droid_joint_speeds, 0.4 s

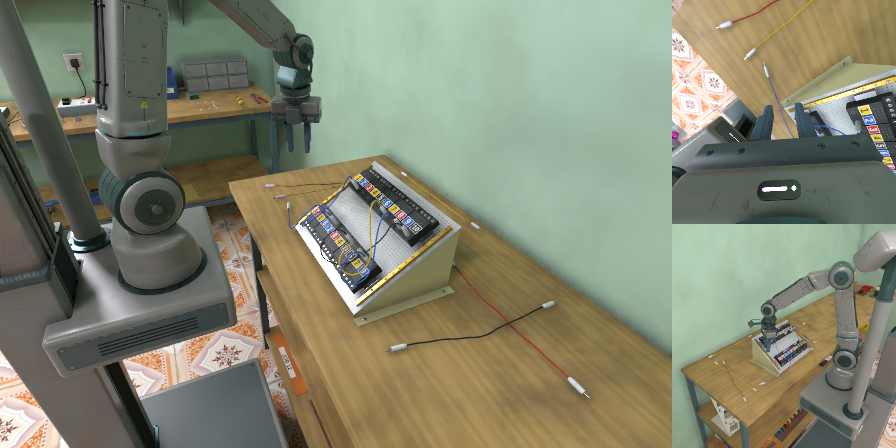R joints -18 7 8 120 1 49 -34, 413 183 202, 4 6 -100, 87 -50 0, 30. Torso joints 484. Base. Camera 124 -675 564, 35 76 -55, 91 -41 1

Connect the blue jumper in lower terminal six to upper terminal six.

[0.40, 0.39, 0.41, 0.31, 0.81, -0.74, -1.87, 0.73, 0.000, 0.000, 0.000, 0.000]
